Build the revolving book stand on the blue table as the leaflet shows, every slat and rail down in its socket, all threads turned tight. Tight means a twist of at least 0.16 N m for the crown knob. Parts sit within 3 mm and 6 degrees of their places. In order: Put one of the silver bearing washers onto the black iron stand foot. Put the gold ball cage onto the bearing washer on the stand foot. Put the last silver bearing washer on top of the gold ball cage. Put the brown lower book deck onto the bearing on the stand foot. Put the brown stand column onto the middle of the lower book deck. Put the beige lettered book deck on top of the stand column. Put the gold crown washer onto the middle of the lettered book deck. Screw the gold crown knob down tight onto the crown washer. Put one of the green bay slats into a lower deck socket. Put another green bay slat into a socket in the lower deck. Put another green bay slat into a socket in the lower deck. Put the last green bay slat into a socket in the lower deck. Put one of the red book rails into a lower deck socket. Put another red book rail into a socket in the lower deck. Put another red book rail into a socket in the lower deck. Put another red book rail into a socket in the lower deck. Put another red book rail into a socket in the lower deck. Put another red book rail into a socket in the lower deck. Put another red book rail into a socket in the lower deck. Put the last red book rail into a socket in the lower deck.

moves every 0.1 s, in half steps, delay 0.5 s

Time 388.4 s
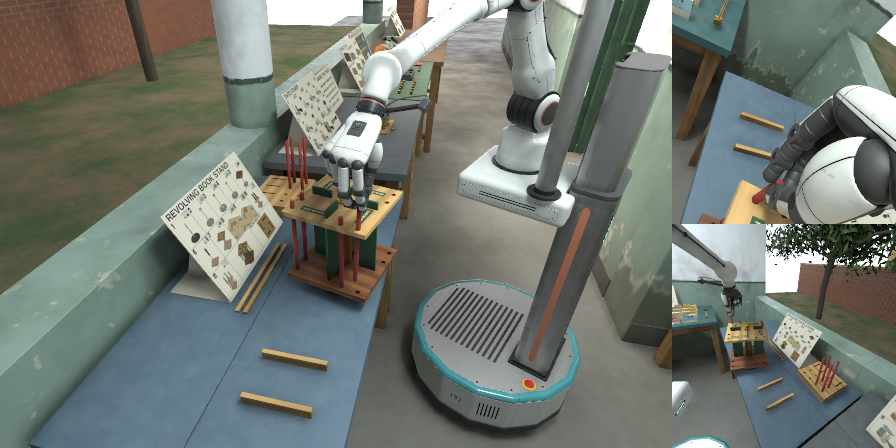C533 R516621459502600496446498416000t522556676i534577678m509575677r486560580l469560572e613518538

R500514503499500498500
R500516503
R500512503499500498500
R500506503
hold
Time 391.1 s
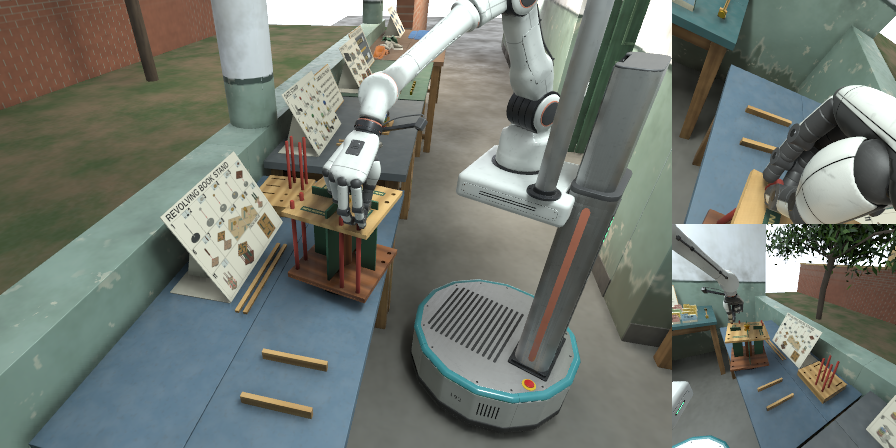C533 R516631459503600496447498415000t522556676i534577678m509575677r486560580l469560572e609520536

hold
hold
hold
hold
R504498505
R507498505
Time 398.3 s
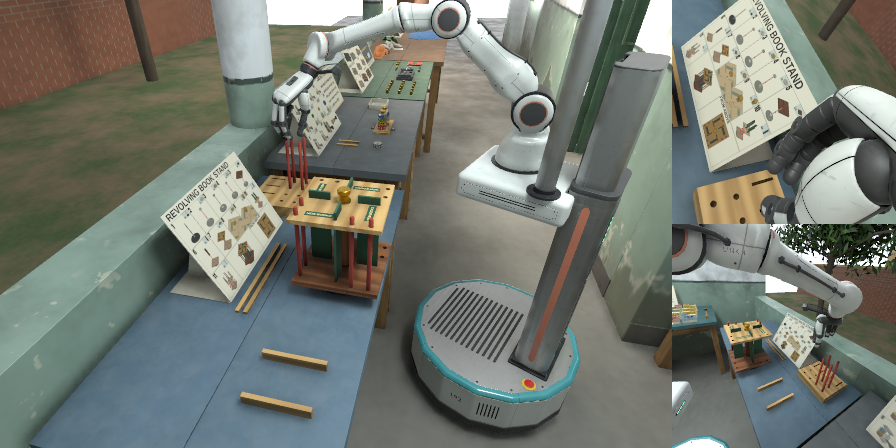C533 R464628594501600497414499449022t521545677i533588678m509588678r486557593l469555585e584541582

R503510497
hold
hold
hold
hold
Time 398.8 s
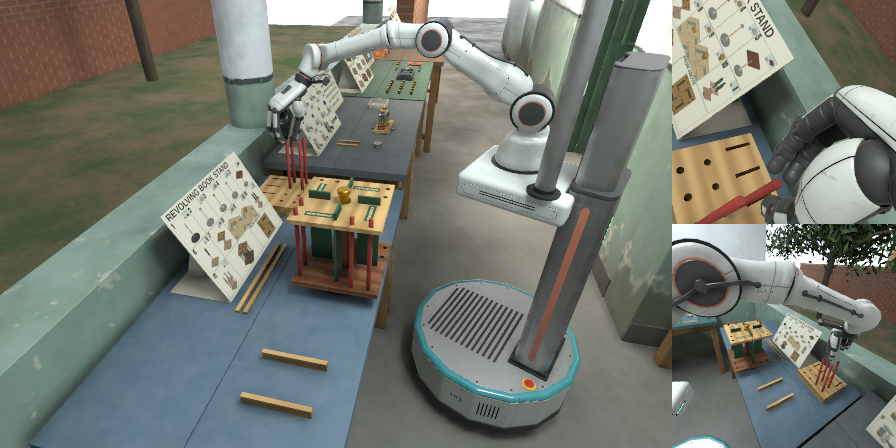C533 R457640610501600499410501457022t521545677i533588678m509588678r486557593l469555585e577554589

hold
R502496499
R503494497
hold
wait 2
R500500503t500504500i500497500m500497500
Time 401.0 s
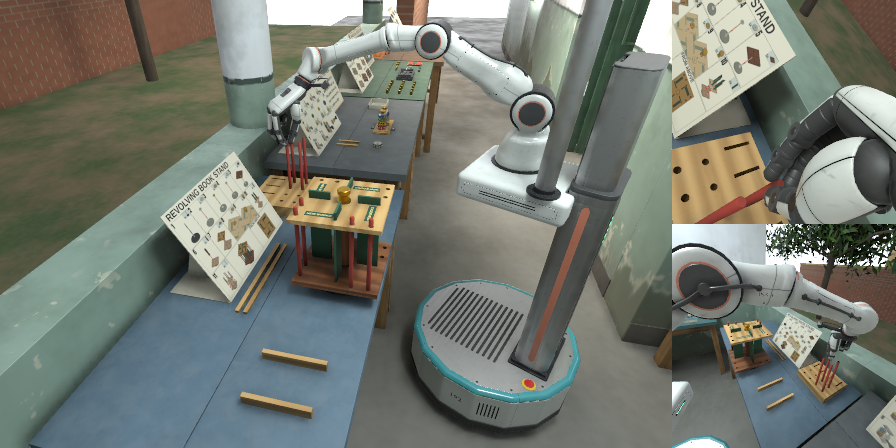C533 R456642610500600500410500457002t522556676i533579678m509578677r486557592l470555584e576555588

R503462500r500501496l500501497
R503446500
R504438499r499501496l500501497
R510422487500494500500
R517412470498488501500
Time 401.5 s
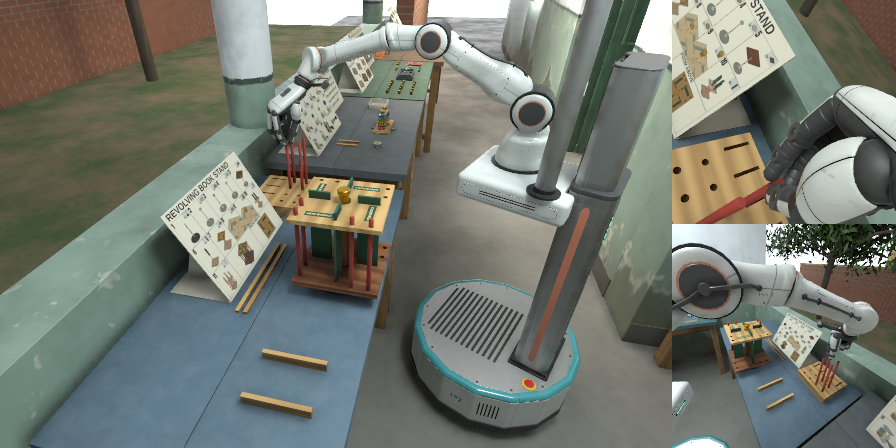C533 R456641610500600500410500457000t522557676i534579678m509578677r486558586l470557578e576555588

R528410443498480504500r500502499l500501499
R538418418497474503500
R544424403497472503500
R547432400497472500500
R547434397497476500500
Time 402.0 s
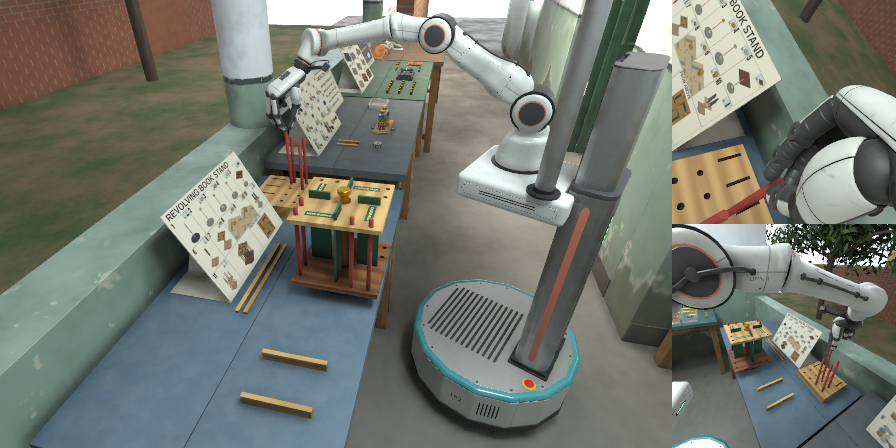C533 R457625608500600500411500454000t522557676i534579678m509578677r486559581l469559573e579551587

R547436397496482498500
R550438398496486498500
R550440398497488497500
R550440398499492498500
R551440396499494498500
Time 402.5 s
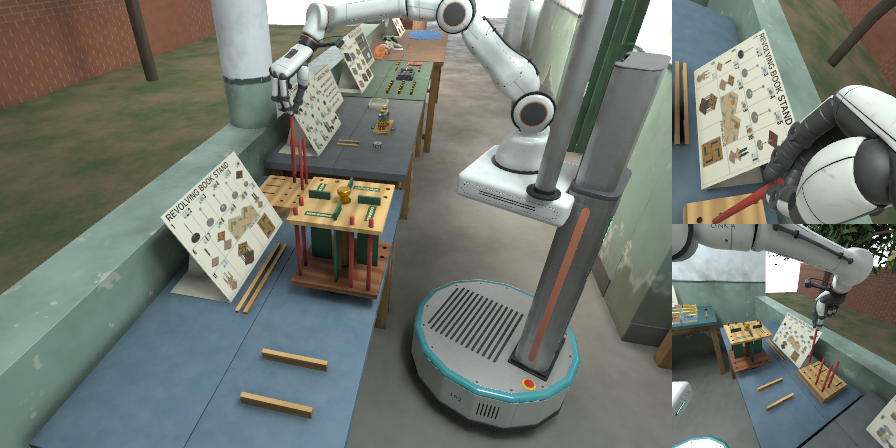C533 R467604584496600498424496435000t522557676i534579678m509578677r486560580l469560573e588536579

R553440395497494500500
R553442398499494498500
R548448405497492497500
R544454410497488497500
R537472426497484497500
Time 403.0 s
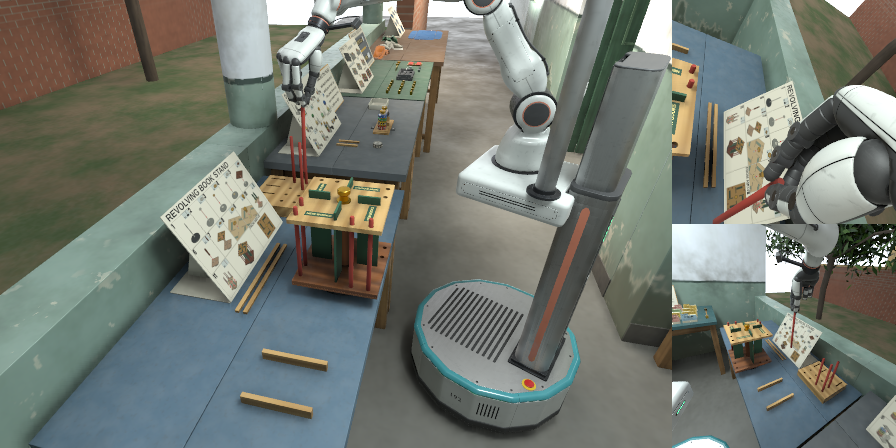C533 R479588557496600497431495427000t522557676i534579678m509578677r486560580l469560573e600523567

R529488441499482496500
R517504467500488497500
R508514488
R504512499
hold
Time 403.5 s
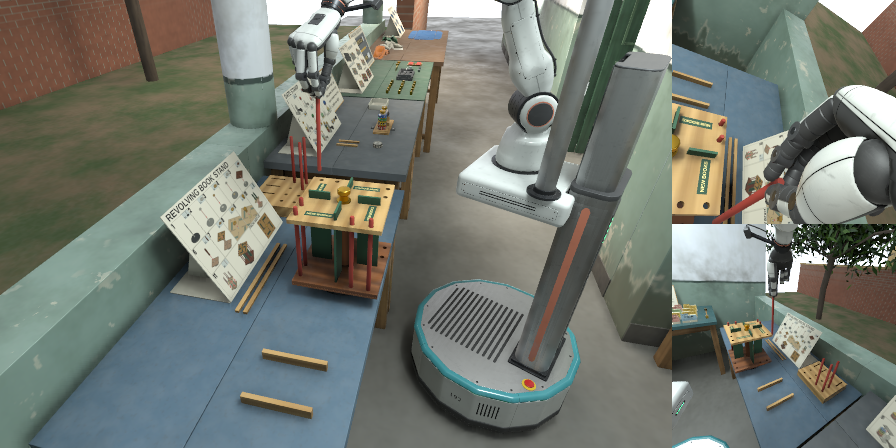C533 R492575530497600496438495422000t522557676i534579678m509578677r486560580l469560573e613516559

R501498502499500498500
hold
hold
R501500502
R497502500t500507498i499494498r499501499
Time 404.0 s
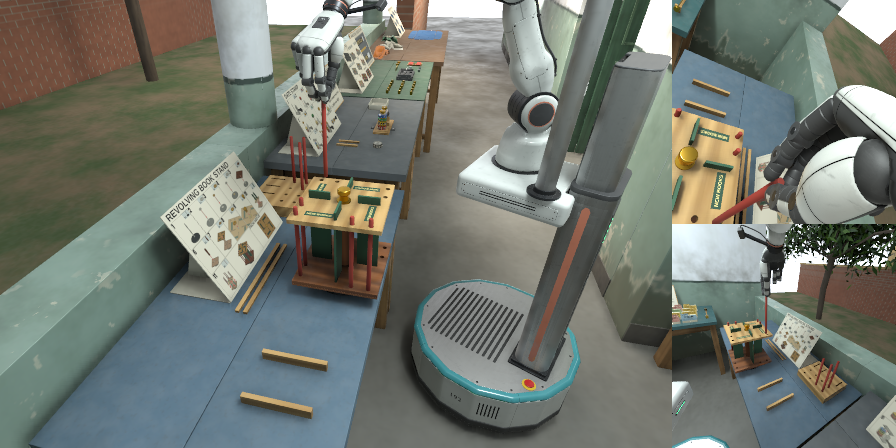C533 R495576524499600497443497418000t522557676i534579678m509578677r486560580l469560573e613516557

R497502500501500502500
R497500500
Rt501508498i499496499
hold
hold
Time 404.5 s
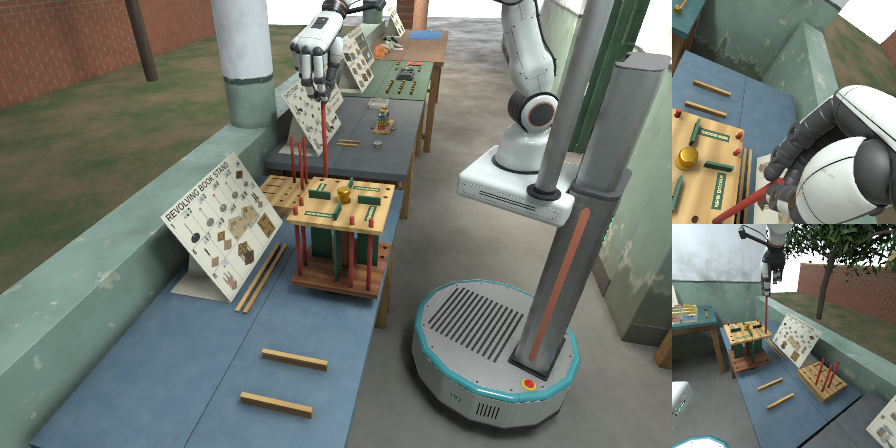C533 R494577524500600496443497418000t522557676i534579678m509578677r486560580l469560573e612516557

hold
hold
hold
R502500499
R502500496
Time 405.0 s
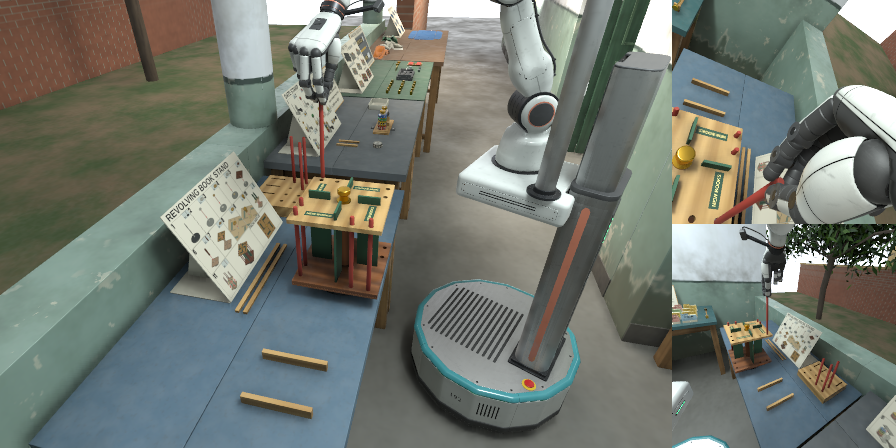C533 R493577524499600497443497418000t522557676i534579678m509578677r485561579l469560573e611517557

R500500494
R500500497
R500502500
R501504502
R503506500
R503508500
R503508500
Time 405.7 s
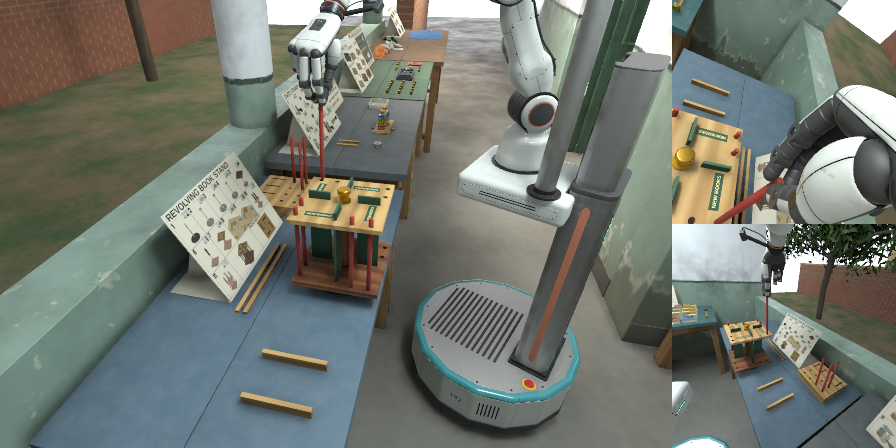C533 R493577523499600497443497418000t522557676i534579678m509578677r485561579l469560573e611517556

R503508500
R504510502
R504510502
R503508500
R503502500
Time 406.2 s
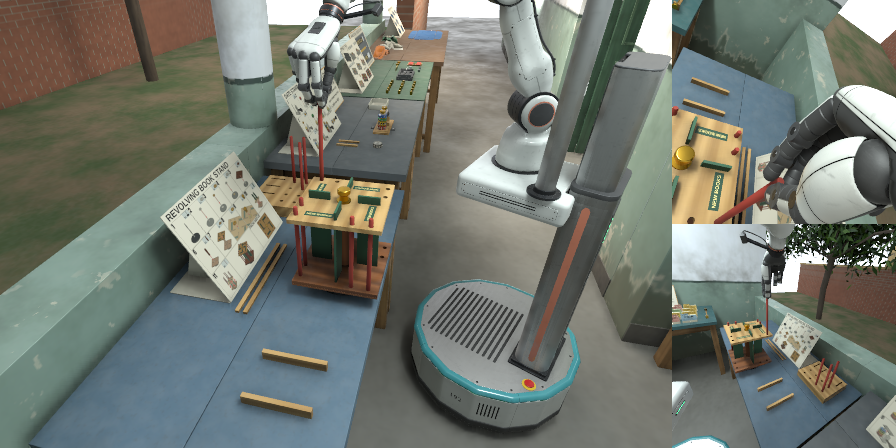C533 R492579523499600497443497418000t522557676i534579678m509578677r485561579l469560573e611517556

hold
hold
Rt500508497i498494498
R503498500
R503516500
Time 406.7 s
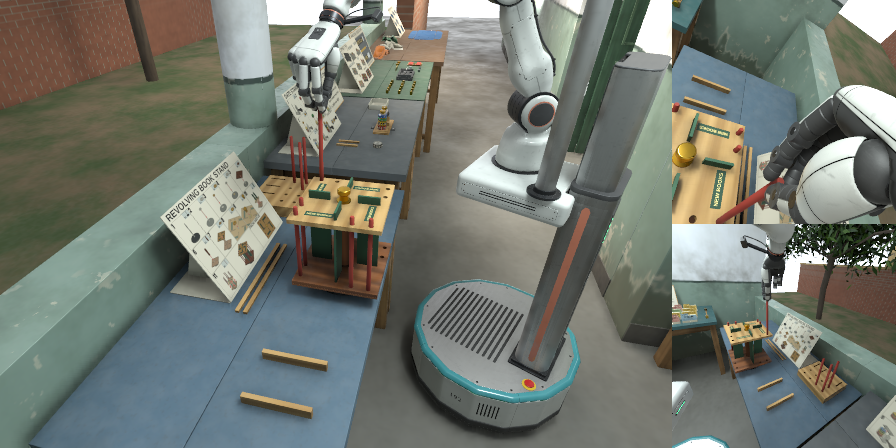C533 R492582523499600497443497418000t522557676i534579678m509578677r485561579l469560573e611517556

R504542502
R503568503
R503582503
R503590503499502498500
R503592503
R503590503
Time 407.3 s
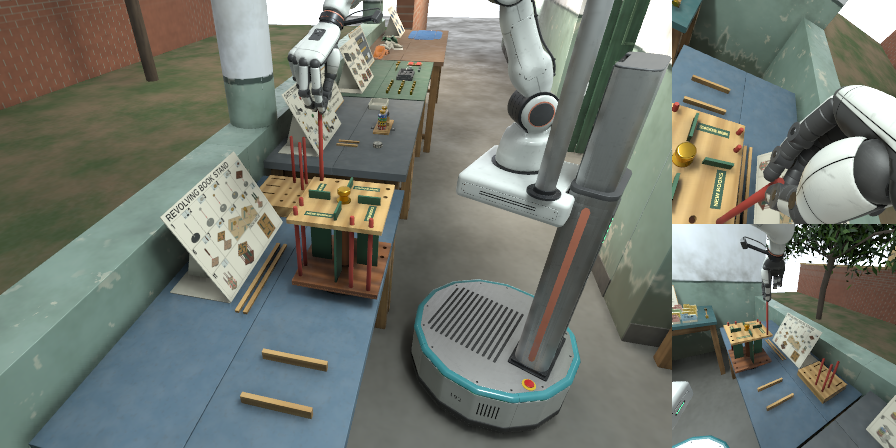C533 R492584523499600497443497418000t521557676i534579678m509578677r485561579l469560573e611517556

R503588503
R503572503500502500500
R503548503
R504522502
hold
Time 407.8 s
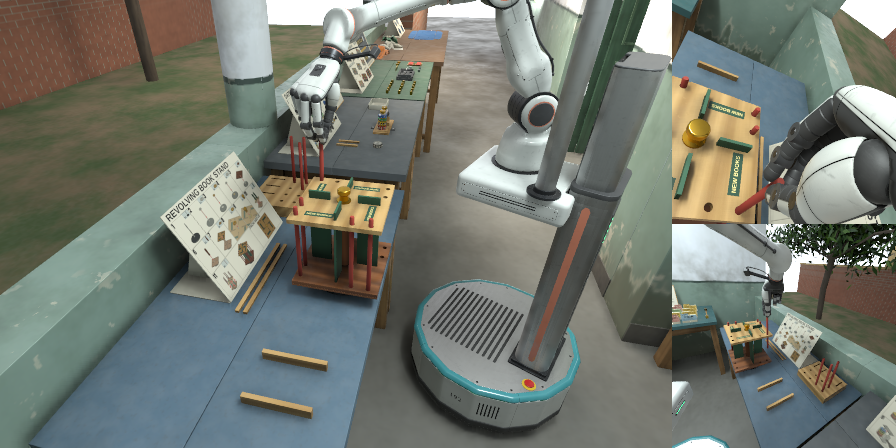C533 R492607523500600496443497418000t521557676i534578678m509577677r485561579l469560573e607519557

hold
R503498500
hold
R503504500
R501512502498500501500
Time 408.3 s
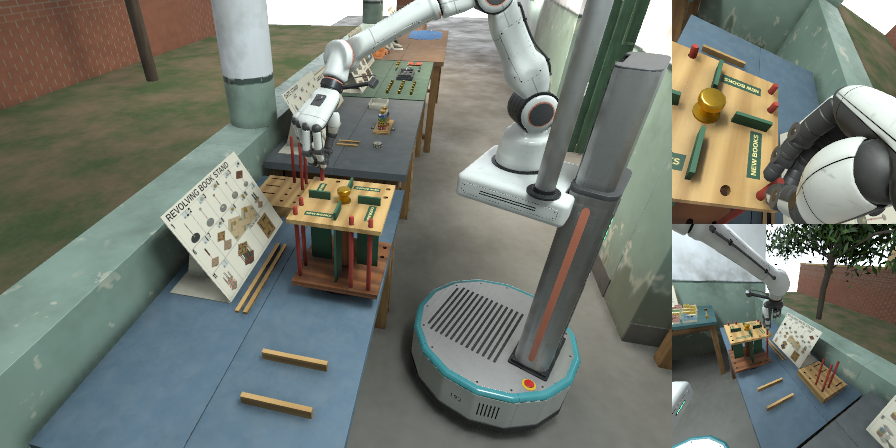C533 R492624524501600496442497419000t521557676i534578678m509577677r485561579l469560573e602521557

R501516502
R501514502
hold
R504500502
hold
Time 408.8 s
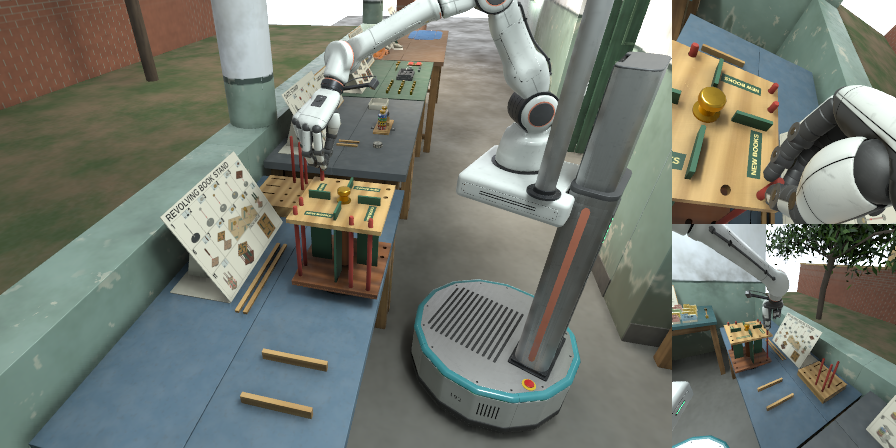C533 R492624524500600496442497419000t521557676i534578678m509577677r485561579l469560573e602521557

hold
hold
hold
R503500500
R503504500498500501500
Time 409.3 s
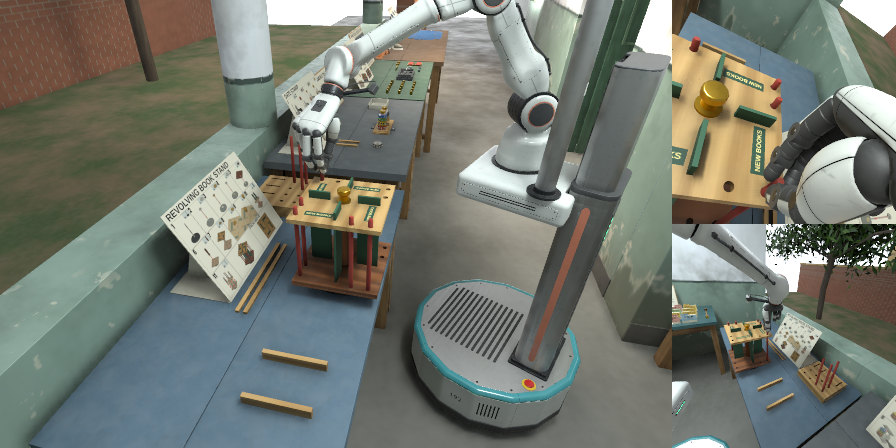C533 R492627524500600496442497419000t521557676i534578678m509577677r485561579l469560573e601522557

R503508500
R504508502
R504508502
R503508500
R503510500
R503508500
R503508500
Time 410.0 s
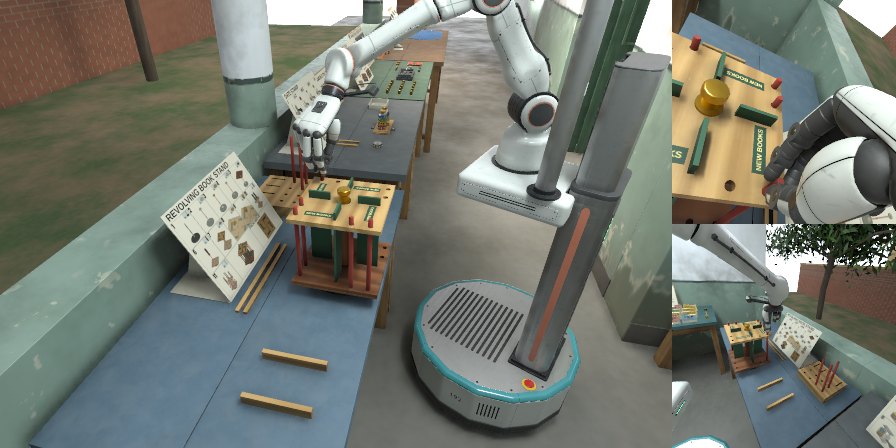C533 R492629524500600495442496419000t521557676i534578678m509577677r485561579l469560573e601522557

R503506500
hold
R503498500
hold
hold
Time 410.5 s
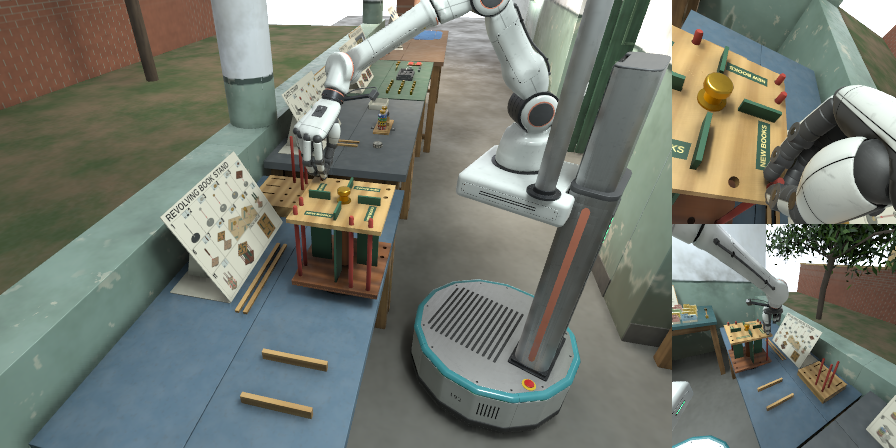C533 R492631524500600495442496419000t521557676i534578678m509577677r485561579l469560573e600523557

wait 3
R504498502t501507498i499496499m500497499r500500501l501499500
Rt500500499i499501499m500502500r500500504l501499502
Rt500491501i500507500m500508501r501495508l501498506
Rt500488501i500510501m500510501r500497512l501498507
Rt500487501i500508500m500510501
R503496500t500494500i500504500m500505500l500499502
Rm500501500r500500503l500500502
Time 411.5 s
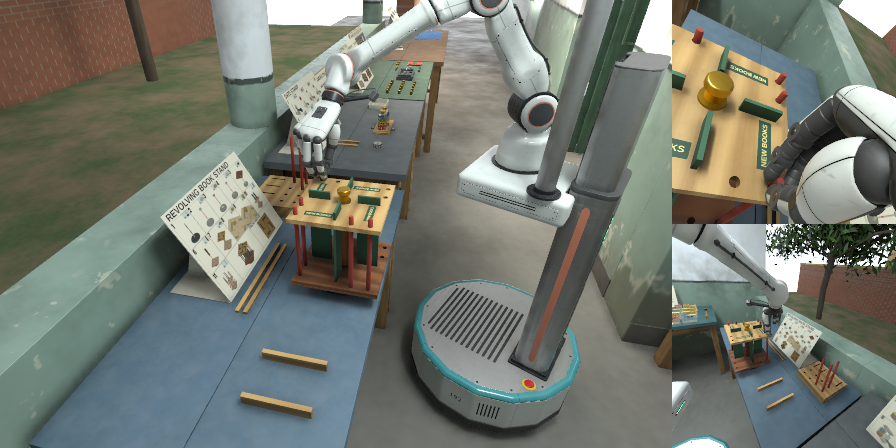C533 R492632524500600495442496419000t521557676i534579678m509577677r485561580l469560573e600523557

Rt500501500l500500502
Ri500499500r500500501l500500502
Rl500500502
R503490500
R503478500l501499501
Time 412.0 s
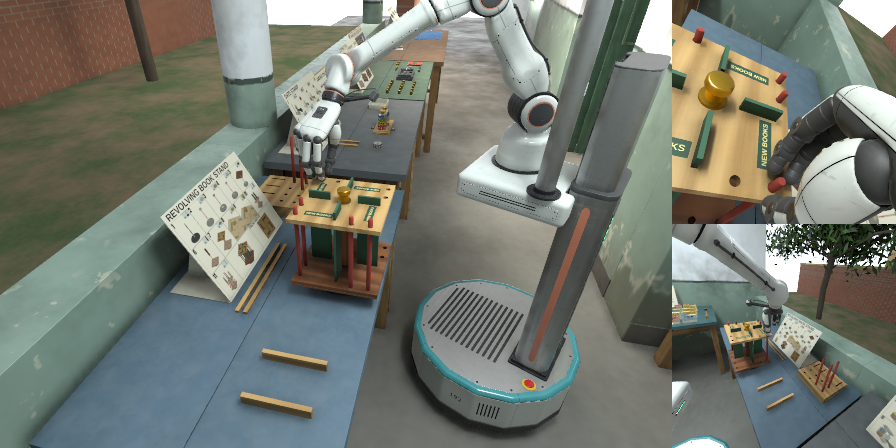C533 R492632524500600495442496419023t521544677i534588678m509589678r486557592l469557580e600523557

R500464506l501499501
R497458515500502500500
R491464539502506499500l501499501
R483486572502512499500
R475506600502518499500
R468514616502520499500
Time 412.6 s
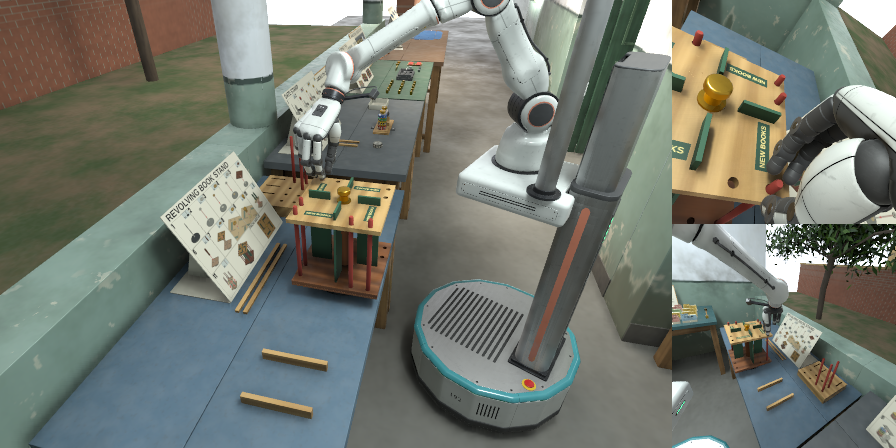C533 R492630524500600495442496419022t521545677i534588678m509588678r486557594l469557583e601522557

R466512621502522499500
R469514621503522500500
R469514621504522502500
R469514621504522502500
R469514621504522502500
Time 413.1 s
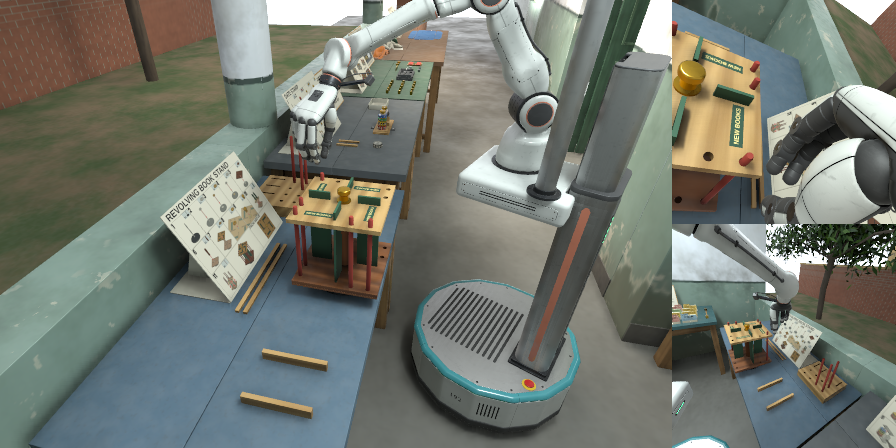C533 R488624539500600496435497424022t521545677i534588678m509588678r486557594l470555584e601522561

R467514619504522502500
R468514616504520499500
R470518610506518500500
R476526589504516502500
R485536560503512503500
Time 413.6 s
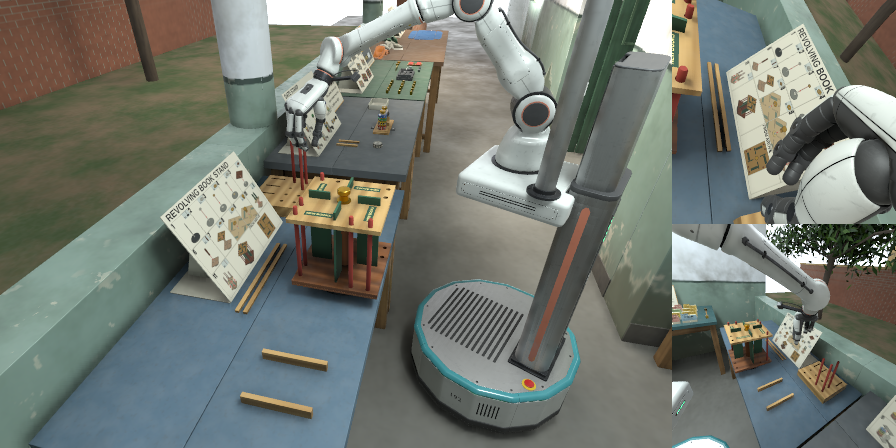C533 R478629572500600497421498439022t521545677i534588678m509588678r486557594l470555584e594528572

R493540532503506503500
R498532510
R502520499
hold
hold
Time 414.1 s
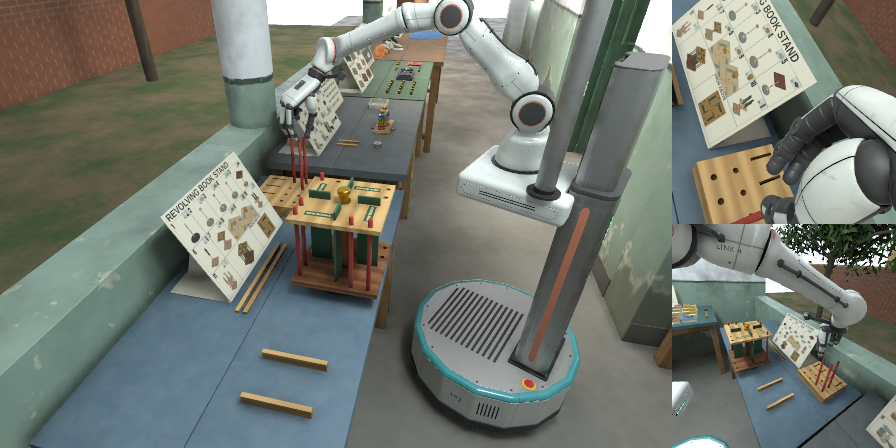C533 R470634602501600499411500454022t521545677i534588678m509588678r486557594l470555584e587539584

hold
R503498500
Rt500505500i500495500m500495500
R503498503
Rt500505500i500495500m500495500
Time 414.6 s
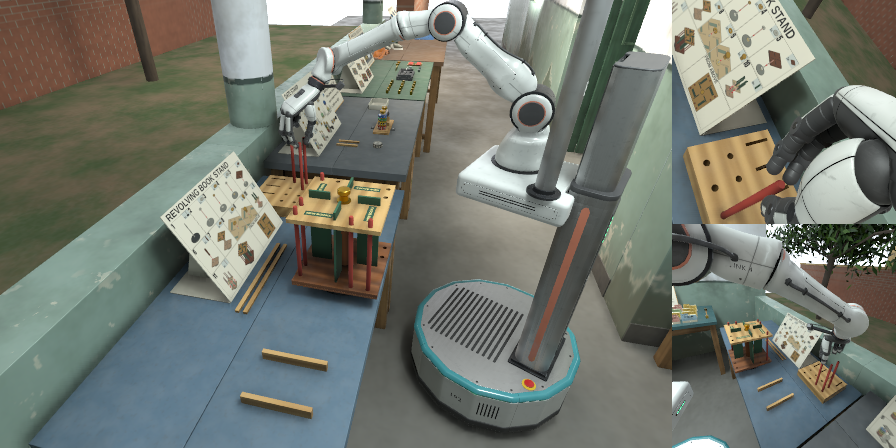C533 R469642606500600500410500457022t521545677i534588678m509588678r486557594l470555584e585542586

Rt500505500i500494500m500495500
R503498500t500505500i500495500m500495500
Rt500505500i500494500m500494500
Rt500505500i500494500m500494500
Rt500501499i500499499m500499499
Rt500505498i499498498m500499498r500500498l500500499
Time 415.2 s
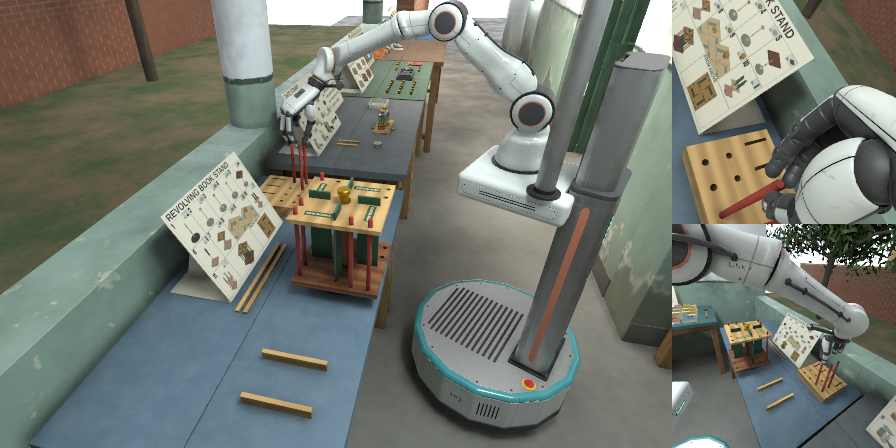C533 R468642607500600500410500457012t521550677i534583678m509583678r486557594l470555584e585542586

Rt501509496i499498498m500497497r500500496l501500496
Rt501510497i499496499r500500496
Rm500496498r500500496l501501496
Ri499495498r500500496l501501496
Rr500500496
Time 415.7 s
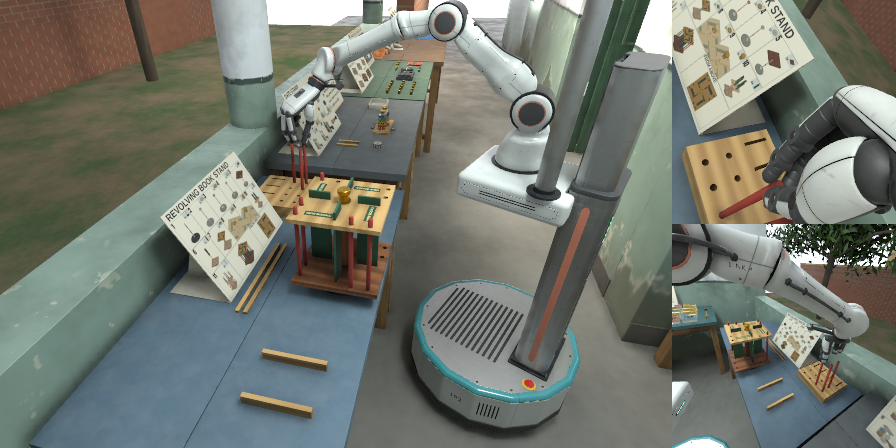C533 R468642607500600500410500457002t522554677i534576679m509577679r486557594l470555584e585542586

Rm499496498r500501496l500501497
R503488500r500501496l500501497
R503470500
R503450500t500505498i499497499m500497499r500501496l500501497
R503440500
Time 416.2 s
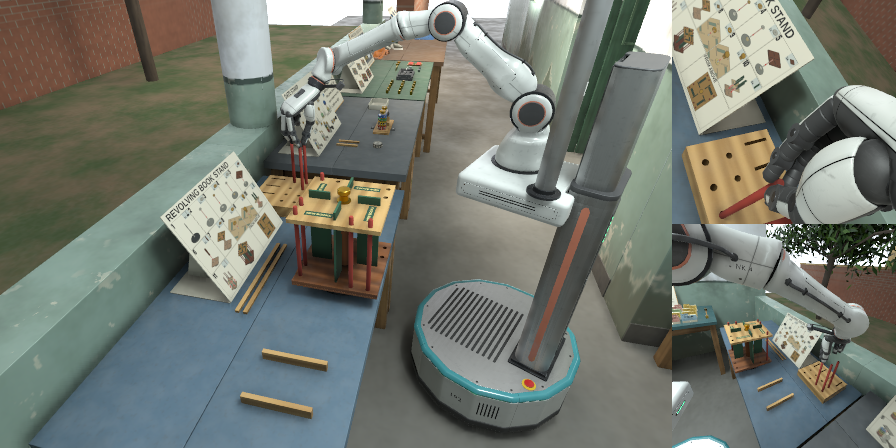C533 R468642607500600500410500457000t522556676i534577678m509578677r486557588l470556579e585542586

R508428491500498500500r499502498l500501498
R517410470500494500500r499502499l500501499
R529404444500488500500
R540412417499480498500t500506498r500502499
R548426399499474498500t501507498i499496499m500497499r500502499
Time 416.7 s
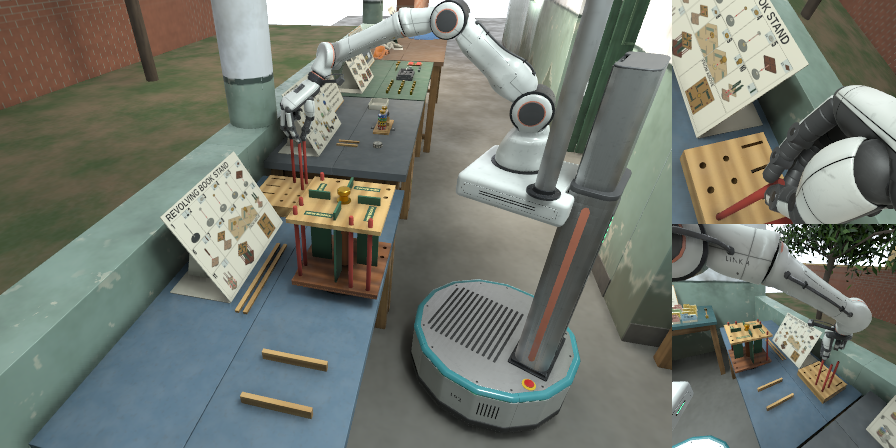C533 R468636607500600500410500457000t522556676i534577678m508577677r486558583l470558575e586540585

R550434389499474498500t501508498m500496499
R550436389497474497500
R552436388497472497500
R552436388496472498500
R553436390496474498500
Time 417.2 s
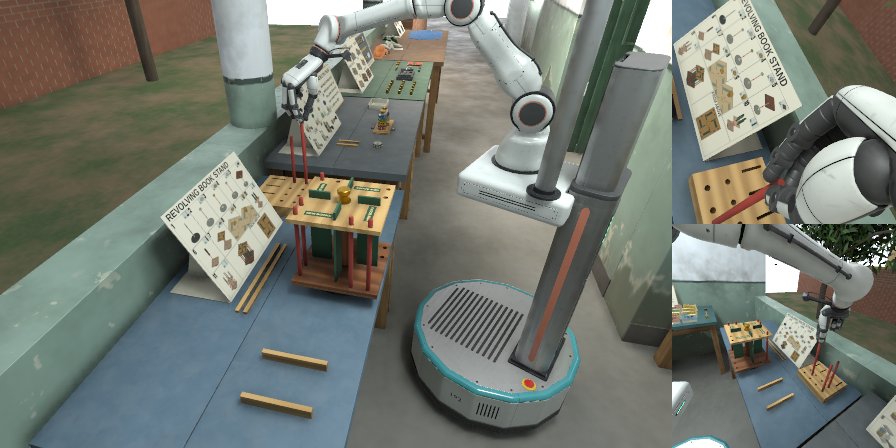C533 R474614595499600500414499449000t522556676i534577678m508577677r486560580l469559573e594530579

R553436390496474498500
R552436388496474498500
R550438389497474497500
R550440395497474497500
R543448406496476498500
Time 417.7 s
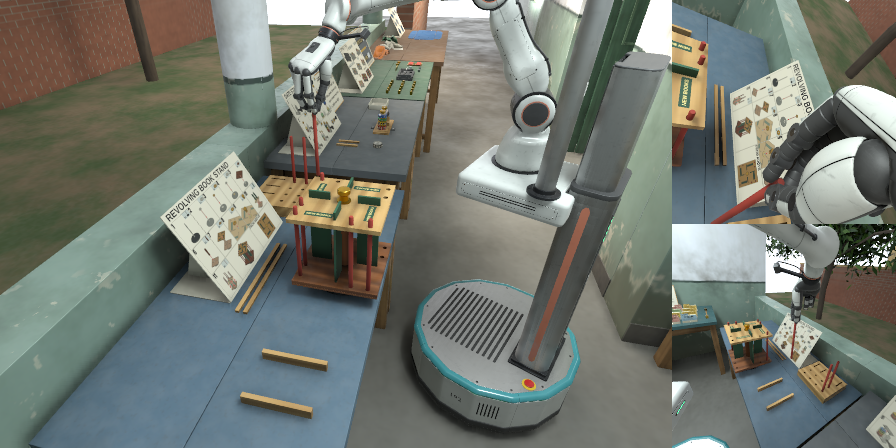C533 R487597565498600499430498429000t522557676i534577678m508577678r486561580l469559573e607520567

R536460422496480498500
R528478443496486498500
R517498467499492498500
R510508487499496498500
R505506496
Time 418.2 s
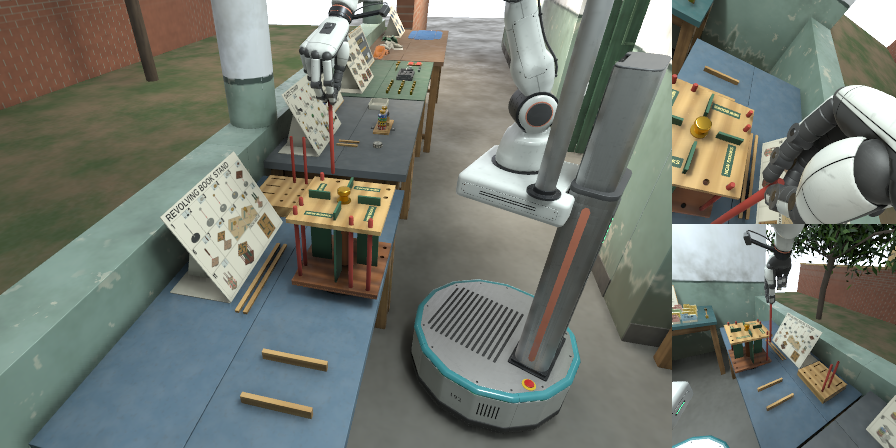C533 R500580535499600498449498414000t522557676i534577678m508577678r486561580l469559573e616515559

hold
hold
R501502502497500500500
R500504503496500501500
R498506504497500503500
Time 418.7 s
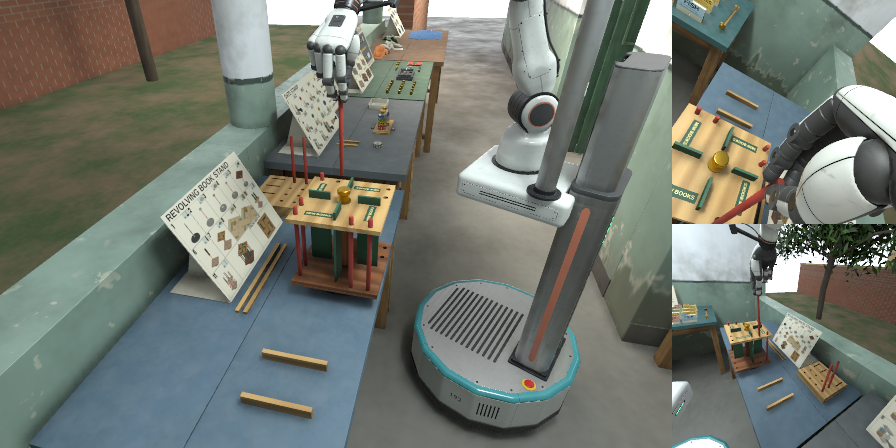C533 R506575521499600497459497409000t522557676i534577678m508577678r486561580l469559573e618514556

R498504504497500503500
hold
hold
hold
hold
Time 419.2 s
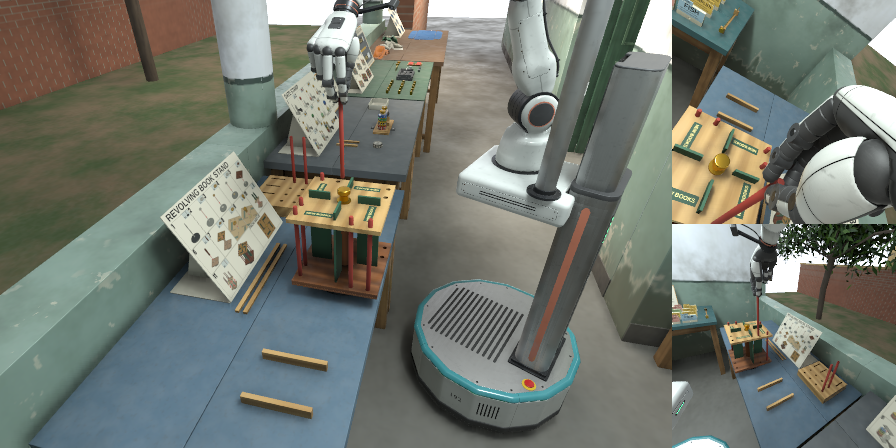C533 R505577521500600495459495409000t522557676i534577678m508577678r486561580l469559573e618514557

hold
R504498502
hold
hold
hold
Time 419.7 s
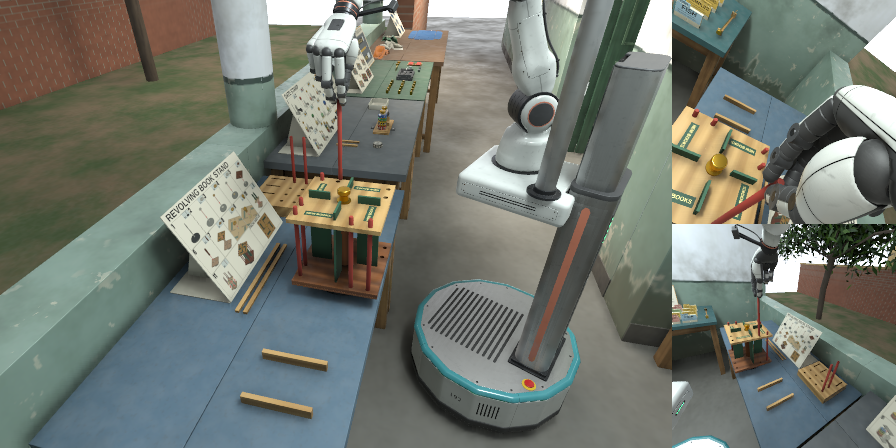C533 R505577521499600494459494409000t522557676i534577678m508577678r486561580l469559573e618514557

R500500500
R497500500
R494500500
R496502498
R499502498
R502502499
R503504500
R501508502
R501508502
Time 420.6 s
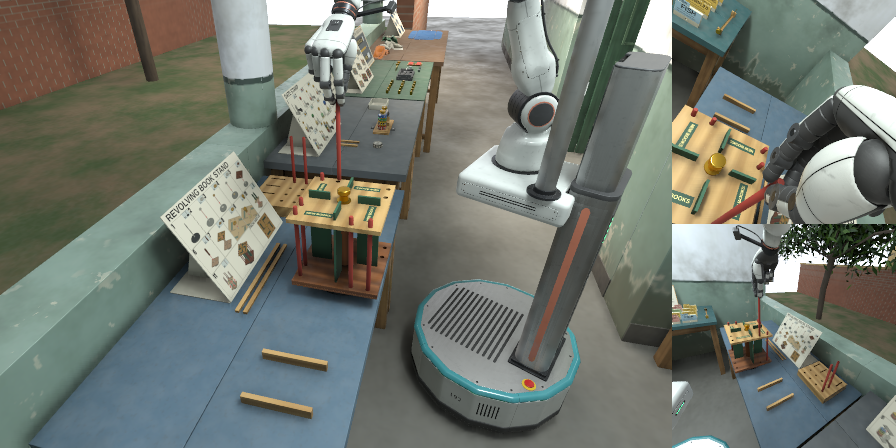C533 R504578521499600494459494409000t522557676i534577678m508577678r486561580l469559573e617514557

R503510500
R504510502
R504496502
hold
R503496500
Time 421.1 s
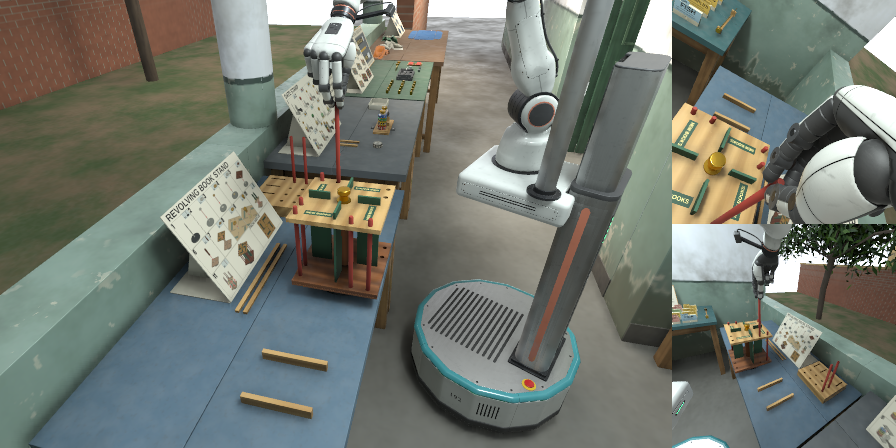C533 R503580521499600494459494409000t522557676i534577678m508577678r486561580l469559573e616515557

hold
hold
hold
R503492500
R504484502
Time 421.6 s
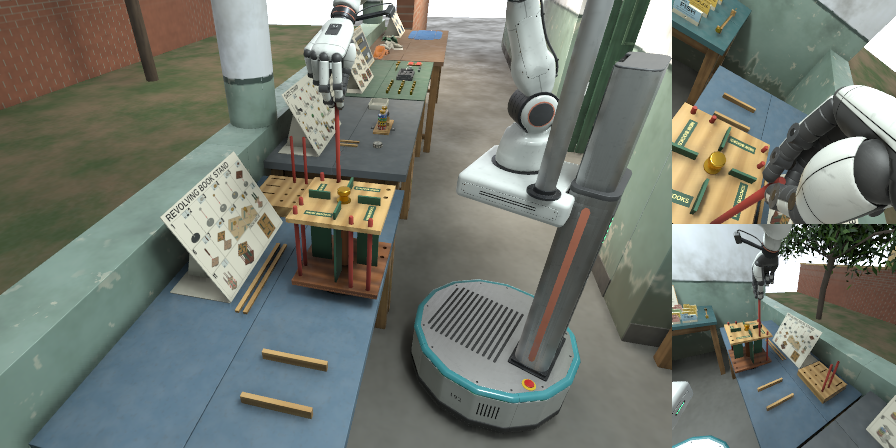C533 R503580521499600494459494409000t522558676i534577678m508576677r486561580l469559573e616515557

R508480504
R512480505
R514486507
R512492505
R508496504
hold
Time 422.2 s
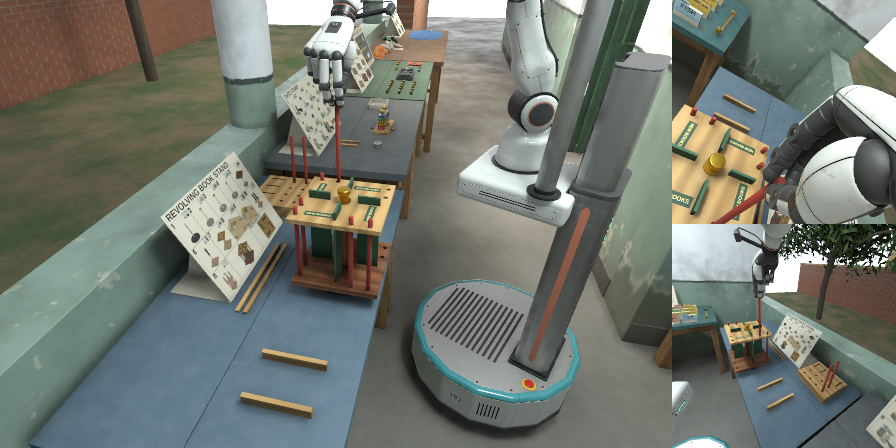C533 R503578521499600494459494409000t522558676i534577678m508576677r486561580l469559573e616515557

hold
hold
R502502499
R502508499498500501500
R500510500
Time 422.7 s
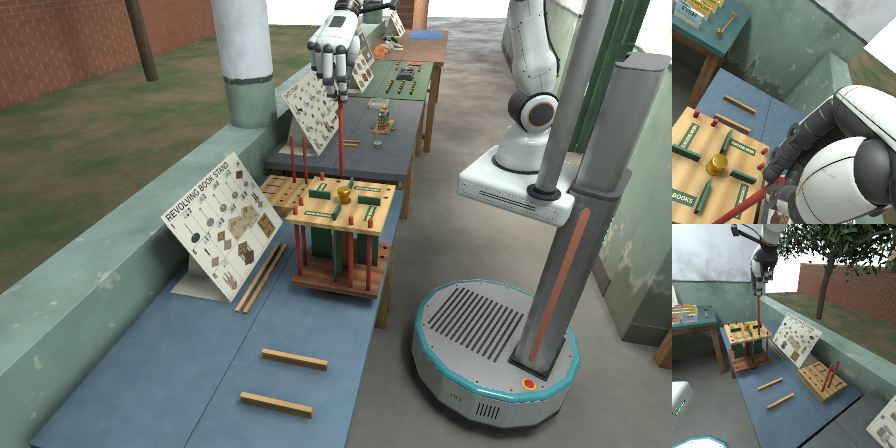C533 R506576522498600494459494409000t522558676i534577678m508576677r486561580l469559573e619514557

R500506500498500501500
R502502499
R503500500
hold
hold
R500498500
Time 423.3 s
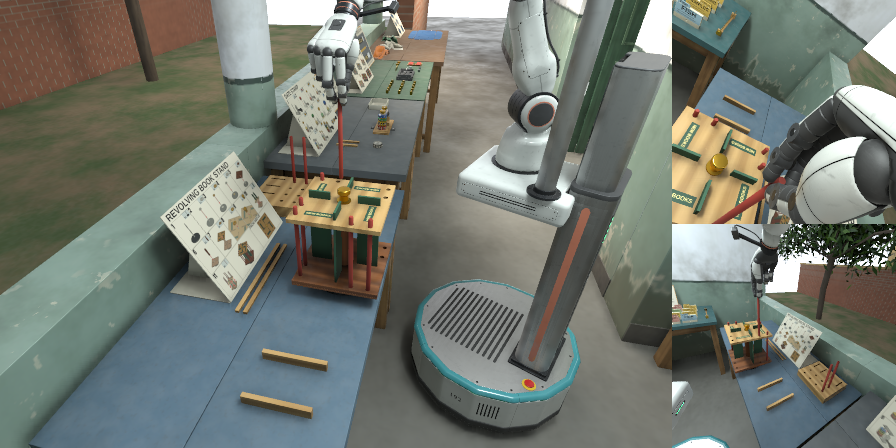C533 R505578522498600493459493409000t522558676i534577678m508576677r486561580l469559573e618514557

R496500498
R495502497
R497502497
R500502500
R501504502
R503506500
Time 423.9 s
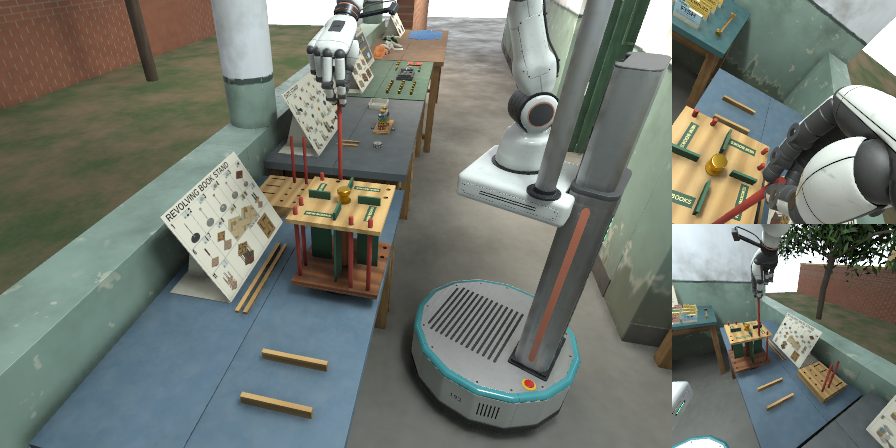C533 R505578522498600493459493409000t522558676i534577678m508576677r486561580l469559572e618514557

R503508500
R503508500
R503508500
R503508500
R504510502
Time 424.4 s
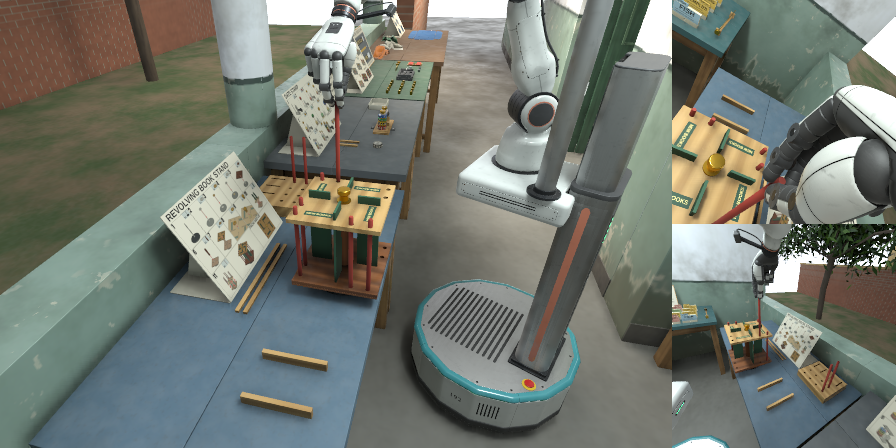C533 R503579521498600493459493409000t522558676i534577678m508576677r486561580l469559573e617514557

R504510502
hold
hold
hold
R501522502
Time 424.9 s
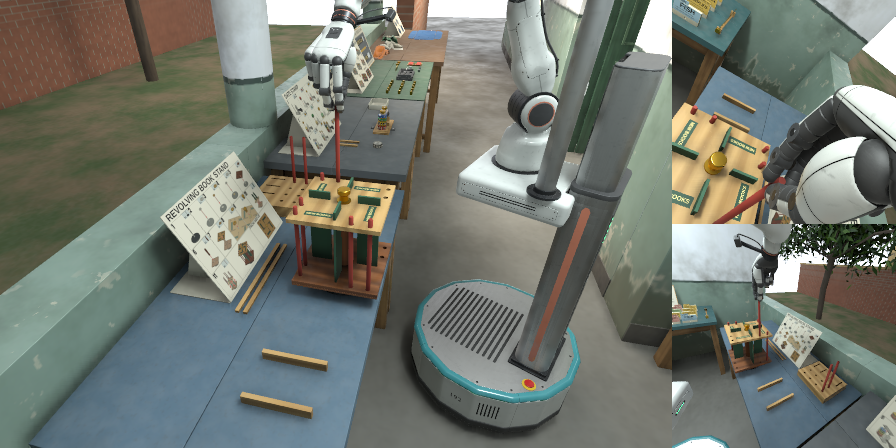C533 R503582521498600493459493409000t522558676i534577678m508576677r486561580l469559573e617514557

R501548502
R503574500
R503584500
R504592502
R504592502
